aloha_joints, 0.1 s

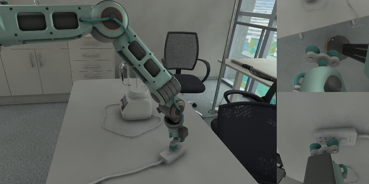R joints 103 50 -29 67 -22 -13 79, 394 -762 798, 20 -19 -96, -82 50 -27, 0. L joints 143 19 65 101 39 -49 101, 460 -5 1255, -3 -42 -91, -100 7 0, 40. Torso joints 720. Camera -236 -748 1303, 88 21 -43, 25 -97 3
[2.495, 0.335, 1.135, 1.765, 0.675, -0.857, 1.762, 1.00, 1.791, 0.876, -0.515, 1.177, -0.388, -0.224, 1.387, 0.00, 0.720]

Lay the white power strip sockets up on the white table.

[2.495, 0.335, 1.134, 1.766, 0.675, -0.858, 1.761, 1.00, 1.724, 0.890, -0.458, 1.123, -0.387, -0.239, 1.397, 0.00, 0.721]
